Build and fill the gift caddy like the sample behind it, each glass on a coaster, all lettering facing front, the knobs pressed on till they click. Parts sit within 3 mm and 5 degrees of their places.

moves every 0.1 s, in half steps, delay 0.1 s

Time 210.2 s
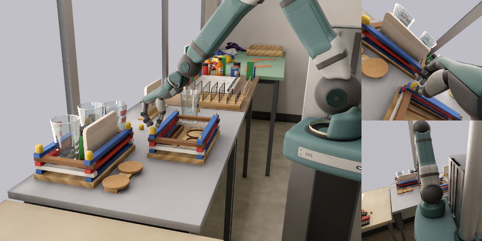C519 R478597529497600505409495542009t515536624i524560625m506558625e561483490

Ri500497500
R500502500i500497500
R500506500t500502499i499500500m500499499
R500510500t500507497i499498499m500496498
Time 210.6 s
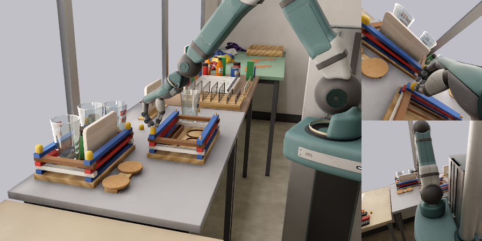C519 R477598529497600505409495542004t516538624i524558625m506556625e561483490

R500518500t500501500i499500500m500499500
R502526499t500505499i500497500m500498500
R503532496t501511496i499494498m499496499
R503538496t501512496
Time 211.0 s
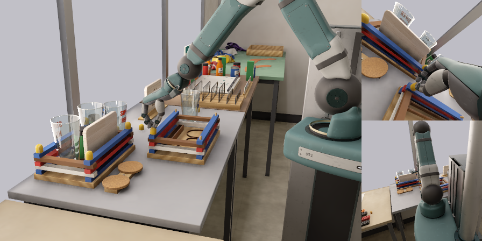C519 R477599529496600505410494542000t515541623i523556625m506554623e560484490

R503540496
Rt501509497i500499500m500497501
Rt501504499i501502501m501500502
Rt501503499i501503501
R503534496
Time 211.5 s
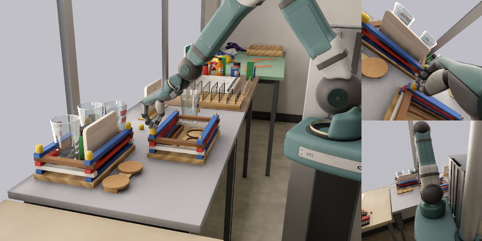C519 R477599529495600506410493542000t515540623i523554624m506554621e560484491

R503516496
R503498496
R496484500
R484472504497502499500
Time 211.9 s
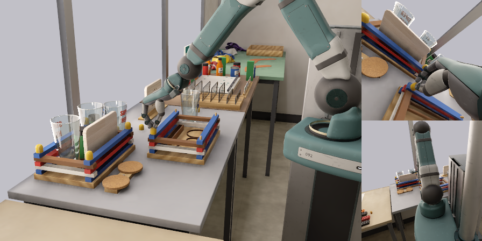C519 R477598529497600505409495542000t516542623i524556624m506554623e561483490

R465470515496504497500t500503499i500499500m500499500
R449476524494504497500
R452482525494504497500t500497500i500503500m500503500
R462488519496504497500t499487502i500510501m500511501
